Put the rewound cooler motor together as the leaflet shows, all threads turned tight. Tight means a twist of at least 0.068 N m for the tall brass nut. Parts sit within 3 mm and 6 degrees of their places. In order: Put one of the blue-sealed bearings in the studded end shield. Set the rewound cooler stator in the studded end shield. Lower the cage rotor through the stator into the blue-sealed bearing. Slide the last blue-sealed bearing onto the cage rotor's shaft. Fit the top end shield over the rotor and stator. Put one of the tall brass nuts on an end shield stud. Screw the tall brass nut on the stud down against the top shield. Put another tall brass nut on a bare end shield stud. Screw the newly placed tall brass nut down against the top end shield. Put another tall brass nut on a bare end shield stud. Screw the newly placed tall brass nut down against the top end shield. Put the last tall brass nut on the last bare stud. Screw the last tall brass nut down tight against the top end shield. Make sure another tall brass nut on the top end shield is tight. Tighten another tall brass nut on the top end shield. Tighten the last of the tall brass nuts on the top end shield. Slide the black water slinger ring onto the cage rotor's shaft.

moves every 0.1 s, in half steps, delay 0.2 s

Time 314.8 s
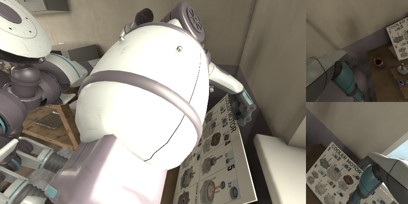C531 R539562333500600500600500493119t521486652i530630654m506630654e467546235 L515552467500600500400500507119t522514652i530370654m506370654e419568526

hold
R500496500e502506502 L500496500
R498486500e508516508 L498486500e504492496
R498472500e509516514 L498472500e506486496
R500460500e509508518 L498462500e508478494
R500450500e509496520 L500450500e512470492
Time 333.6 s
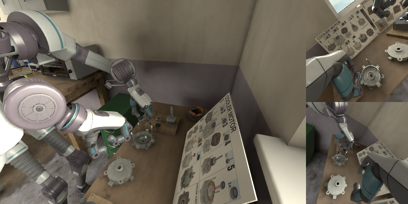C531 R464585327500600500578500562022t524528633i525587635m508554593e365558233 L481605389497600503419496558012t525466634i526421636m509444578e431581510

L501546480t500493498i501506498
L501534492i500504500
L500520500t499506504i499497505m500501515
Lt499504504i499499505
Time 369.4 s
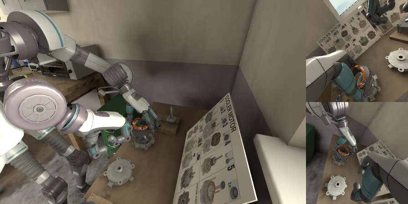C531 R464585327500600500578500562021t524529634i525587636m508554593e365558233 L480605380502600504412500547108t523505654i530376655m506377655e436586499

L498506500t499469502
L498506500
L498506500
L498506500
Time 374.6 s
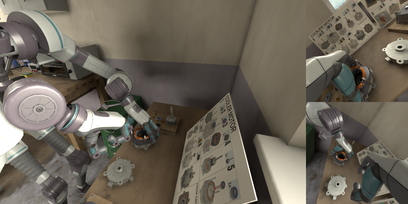C531 R464585327500600500578500562021t524529634i525587636m508554593e365558233 L480620380503600504412501547119t521514651i530370653m506370655e430590501

L507452503
L520434513
L536424525
L550418535e533450517
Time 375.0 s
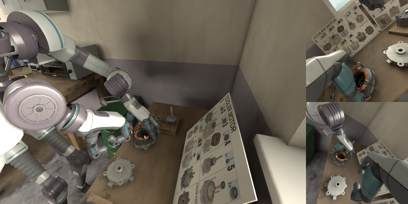C531 R464585327500600500578500562021t524529634i525587636m508554593e365558233 L481614380503600504412501547119t521514651i530370653m506370655e432589501

L554418541502500500500
L552426537
L541440530
L531456522
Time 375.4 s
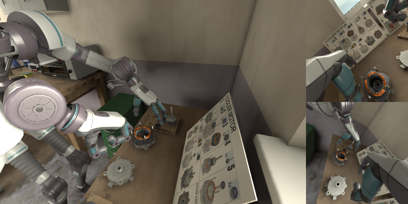C531 R464585327500600500578500562021t524529634i525587636m508554593e365558233 L490597388504600505412501547119t521514651i530370653m506370655e438580504

L520472515
L511486506
hold
hold
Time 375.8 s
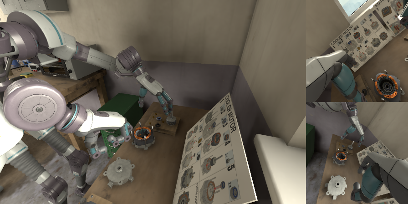C531 R464585327500600500578500562021t524529634i525587636m508554593e365558233 L496589392503600505412501547119t521514651i530370653m506370655e440575506

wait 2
Lm500501500
Li498500500m500515501
Li495500500m500552485
Li493500500m502569456
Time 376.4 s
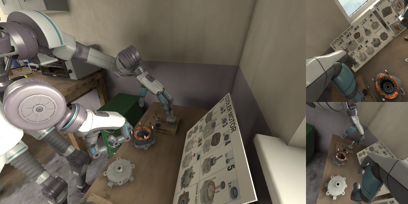C531 R464585327500600500578500562021t524529634i525587636m508554593e365558233 L496589392503600505412501547119t521514651i530370653m506371655e441575506

Li494501500m503552446
Lm502522461
hold
Lm500502492
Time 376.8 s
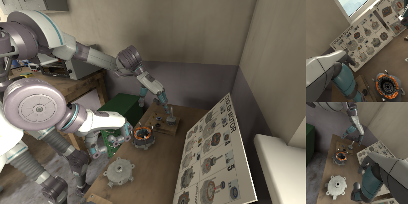C531 R464585327500600500578500562021t524529634i525587636m508554593e365558233 L496589392503600505412501547087t521514651i522371653m508443606e441575506

Lm500500494
hold
hold
L514498512498502500500t501491502i500508502
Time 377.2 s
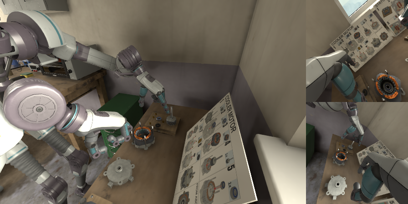C531 R464585327500600500578500562021t524529634i525587636m508554593e365558233 L496589392503600505412501547085t521514651i522371653m508446593e441575506

L529496522t501488502i500512502
L539494531498504502500t500486501i499513501
L541494530496506503500t500488500i500511500
L543494532496506503500t500489500i500510500
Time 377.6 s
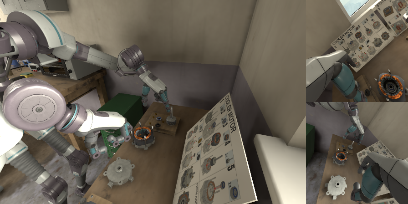C531 R464585327500600500578500562021t524529634i525587636m508554593e365558233 L500589394503600504412501548070t522504653i522381655m508446593e440574508

L543494532t500489500i500510500
L543494532498504500500t500489500i500510500
L543496532498506500500t500489500i500510500
L543496532496508503500t500489500i500510500
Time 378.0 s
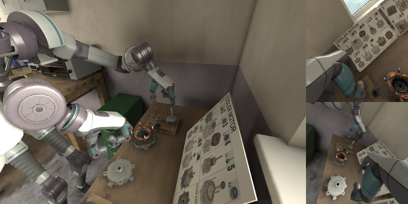C531 R464585327500600500578500562021t524529634i525587636m508554593e365558233 L508587401502600502414500551049t522490653i521395655m508446593e439570512

L543498532496508503500t500490500i501511500
L536510527t500491500i501511500e494486515
L529526522t500491500i501511500
L516534512t500491500i500506500
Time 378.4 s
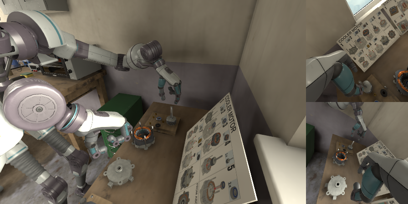C531 R464585327500600500578500562021t524529634i525587636m508554593e365558233 L516587406500600500417500556032t522478653i522406655m508446593e438567515

L505534505t500492500i500506500
L500520500t500499499i500506499
L500508498500500500500t501490497i502516496m500500497
Lt500499500i500501500m500500501
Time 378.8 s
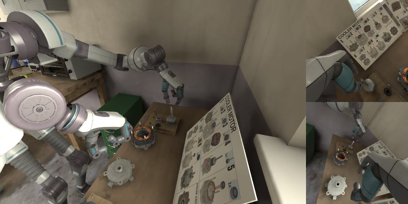C531 R464585327500600500578500562021t524529634i525587636m508554593e365558233 L520593409500600500417500556015t522467653i523417655m508446593e436567517

Lt500498500i500501500m500500501
Lt499505502i499493502
L498504500t500502501i500498501
L498508500t500500501i500497501
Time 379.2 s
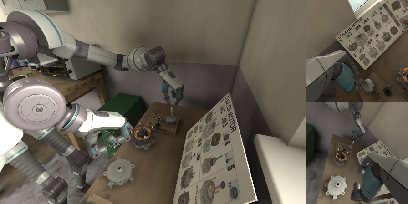C531 R464585327500600500578500562021t524529634i525587636m508554593e365558233 L520593409500600500417500556009t522464652i524423654m508446593e436568516

L498512500
L498512500t500499500
L498512498
L498512498
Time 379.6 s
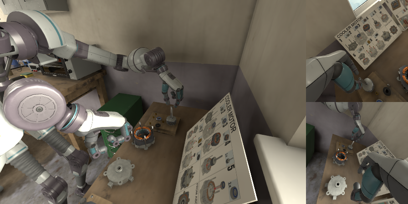C531 R464585327500600500578500562021t524529634i525587636m508554593e365558233 L520595409500600500417500556011t522465654i524420655m508446593e436568517

L500512498
L500512500
L500512500
L500512500
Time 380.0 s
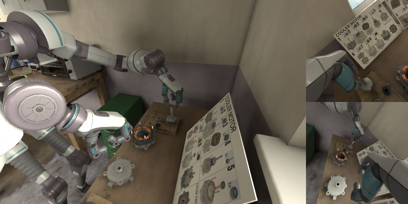C531 R464585327500600500578500562021t524529634i525587636m508554593e365558233 L520597409500600500417500556011t522465653i524420655m508446593e435569517

L500512500
L500512500
L500512500
L500512500
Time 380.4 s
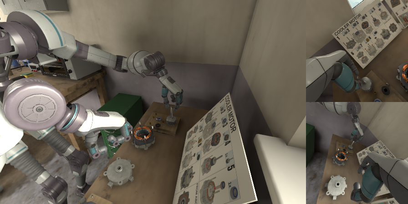C531 R464585327500600500578500562021t524529634i525587636m508554593e365558233 L520600409500600500417500556011t522465653i524420655m508446593e434570517

L500512500
L500512500
L500512500
hold
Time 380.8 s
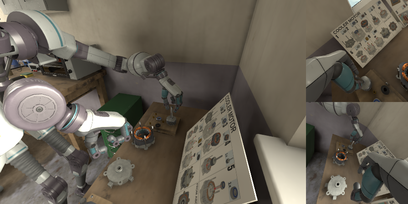C531 R464585327500600500578500562021t524529634i525587636m508554593e365558233 L520602409500600500417500556011t522465653i524420655m508446593e434571517

hold
hold
L500500502
Lt500498500i500502500
Lt499494500i500506500
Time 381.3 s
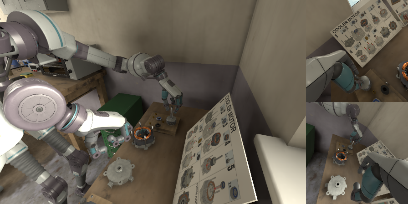C531 R464585327500600500578500562021t524529634i525587636m508554593e365558233 L520604409500600500417500556011t522465653i524420655m508446593e433571516

hold
Lt500495500i501506500
Lt500495500i501506500
Lt500495500i500506500
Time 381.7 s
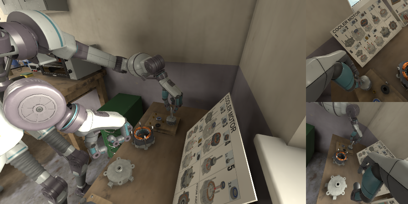C531 R464585327500600500578500562021t524529634i525587636m508554593e365558233 L520604409500600500417500556003t521459653i524425655m508446593e433571517

Lt500495500i500501500
Lt501495498i501507497
Lt502487495i503516494m500500497
Lt502479492i504524491m500501496
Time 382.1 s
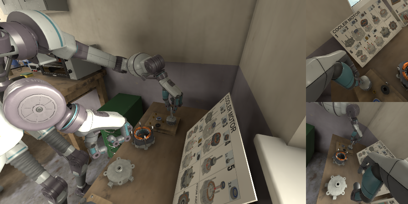C531 R464585327500600500578500562021t524529634i525587636m508554593e365558233 L520604409500600500417500556000t521456654i524427656m508446593e433571517

Lt502477491i504525490m500500496
Lm501500496
Lm501500496
Lm500500496
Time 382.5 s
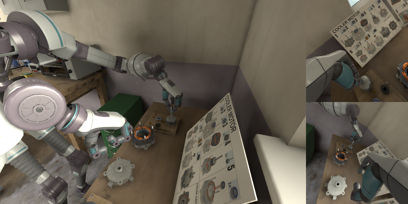C531 R464585327500600500578500562021t524529634i525587636m508554593e365558233 L520604409500600500417500556000t521455653i524430655m508446589e433571517

Lm500500496
hold
L500496500t503478492m500500496
L500490500
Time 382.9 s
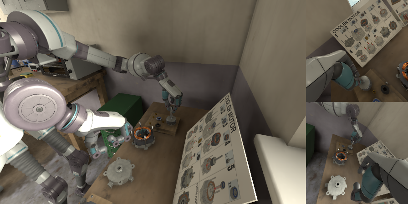C531 R464585327500600500578500562021t524529634i525587636m508554593e365558233 L520604409500600500417500556000t521455653i524430655m509446583e433571517

L500482500
L500474500m500499498
L500462500
L498446498
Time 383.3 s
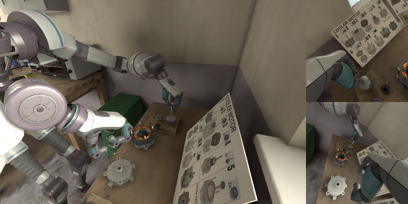C531 R464585327500600500578500562021t524529634i525587636m508554593e365558233 L520603409500600500417500556000t520455653i524430655m509446580e434571517

L486432490
L470432476500502500500
L448448461500508500500
L432464449500514502500t505478492
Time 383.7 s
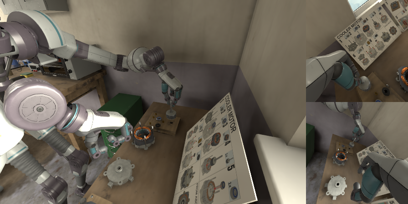C531 R464585327500600500578500562021t524529634i525587636m508554593e365558233 L518592408500600500417500556000t520455653i524430655m509445579e436568516

L423478443500514502500
L423482441500512500500e514508482
L423486441500512500500e515510478
L423484441500514502500e517512475
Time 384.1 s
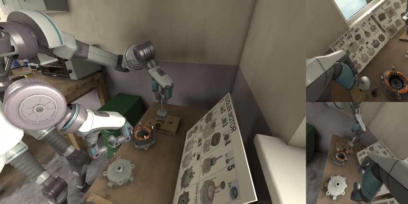C531 R464585327500600500578500562021t524529634i525587636m508554593e365558233 L504586398500600500422500563000t520455653i525430655m509445579e438568514

L423488443500516502500t506477492
L427496446500514502500
L441516458500510502500
L461534471
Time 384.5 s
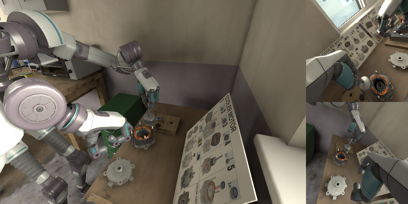C531 R464585327500600500578500562021t524529634i525587636m508554593e365558233 L489584386500600500429500570000t520455653i525430655m509445579e441571508

L480540487
L493532495
L500514500
L500504500
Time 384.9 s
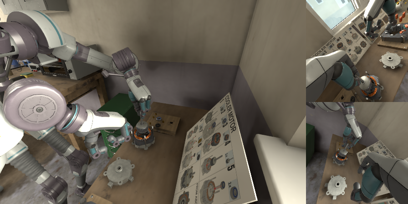C531 R464585327500600500578500562021t524529634i525587636m508554593e365558233 L482590381500600501431499572000t520455653i525430655m509445579e440576505

hold
hold
L498496500
L496500501498500498500
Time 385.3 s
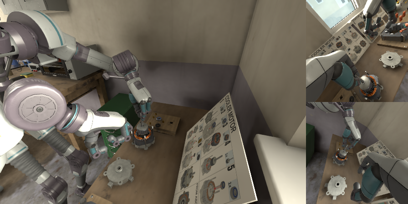C531 R464585327500600500578500562021t524529634i525587636m508554593e365558233 L482593380500600500431499572000t520455653i525430655m509445579e439577505

L496504501496500499500
L494506501496500499500
L494506503496500499500t507477492
L496508501498500498500
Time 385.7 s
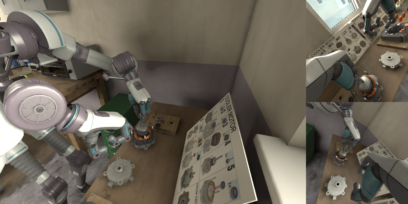C531 R464585327500600500578500562021t524529634i525587636m508554593e365558233 L481594380500600499431501572000t520455653i525430655m509445579e438577506

L498508500
L500508498
L500508500
L500508500
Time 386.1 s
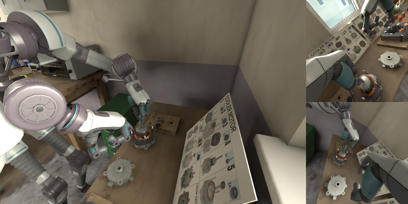C531 R464585327500600500578500562021t524529634i525587636m508554593e365558233 L481596380501600497431503572000t521455653i525430655m509445579e436578507

L500508500
L500510500
L498508500
L498508500
